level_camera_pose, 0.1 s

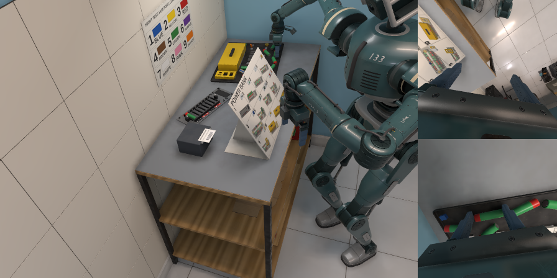R 262 1017 1766, 0 100 1, -23 1 -97, 64. L 186 821 884, 0 100 0, 32 0 -95, 110. Base. Camera 1044, -9 68 73, 99 13 0
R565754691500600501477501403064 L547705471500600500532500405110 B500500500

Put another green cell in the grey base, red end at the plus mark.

R565752692500600501477501403058
